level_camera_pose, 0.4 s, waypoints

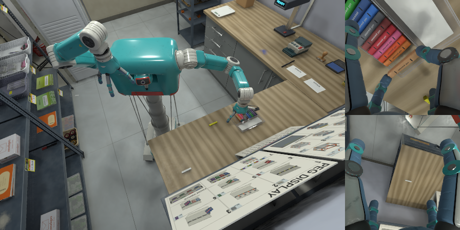R -286 525 542, 0 100 0, 100 0 -7, 126, tips 0 -73 123, 72 0 123, 0 72 123, -72 0 123. L 349 986 628, 2 100 -6, 41 -7 -91, 56, tips 0 35 123, 79 0 120, 0 -35 123, -79 0 120. Base. Camera 1027, -7 83 56, 100 8 0
R428631385500600500600500493126t500500500i500500500m500500500r500500500 L587747407502600494541493409056t500500500i500500500m500500500r500500500 B500500500

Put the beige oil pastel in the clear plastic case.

R429631385 L587751407502600494541494409041t500495499m500507498
